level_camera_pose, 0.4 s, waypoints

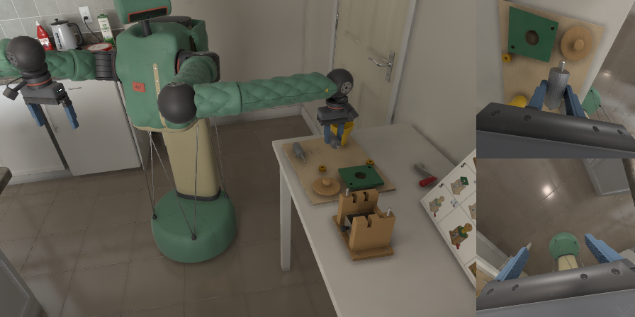R -573 463 884, 0 100 0, -97 0 25, 110. L 279 665 1009, 0 100 1, -99 0 -16, 33. Base. Camera 824, -5 58 81, 100 8 0
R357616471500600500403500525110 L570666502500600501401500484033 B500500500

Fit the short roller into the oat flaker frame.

L576659467500600500401500486020
